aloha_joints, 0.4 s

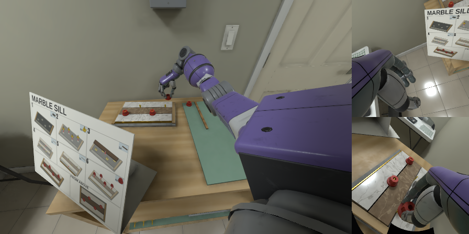R joints 86 46 -8 46 68 -96 -68, 575 -470 106, 0 0 -100, 67 74 0, 15, tips 15 30 124, 23 58 126, 6 61 125, -10 43 56. L joints 150 28 -80 34 90 -115 -19, 558 292 435, -37 21 -91, -79 44 42, 30, tips 15 -24 125, 23 -69 125, 6 -69 125, -10 -40 66. Torso joints 391. Base. Head -49 41. Camera 155 -63 458, 50 -56 -66, -75 -66 0
[2.623, 0.484, -1.392, 0.595, 1.573, -2.008, -0.336, 0.31, 0.015, -0.024, 0.125, 0.023, -0.069, 0.125, 0.006, -0.069, 0.125, -0.010, -0.040, 0.066, 1.509, 0.808, -0.133, 0.801, 1.179, -1.667, -1.185, 0.15, 0.015, 0.030, 0.124, 0.023, 0.058, 0.126, 0.006, 0.061, 0.125, -0.010, 0.043, 0.056, 0.391, 0.000, 0.000, 0.000, -0.847, 0.721]

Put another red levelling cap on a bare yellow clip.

[2.622, 0.483, -1.392, 0.592, 1.573, -2.008, -0.337, 0.31, 0.015, -0.024, 0.125, 0.023, -0.069, 0.125, 0.006, -0.069, 0.126, -0.010, -0.040, 0.066, 1.587, 0.761, -0.177, 0.720, 1.160, -1.688, -1.256, 0.00, 0.019, 0.060, 0.111, 0.020, 0.040, 0.118, 0.005, 0.048, 0.119, -0.010, 0.043, 0.056, 0.391, 0.000, 0.000, 0.000, -0.845, 0.721]
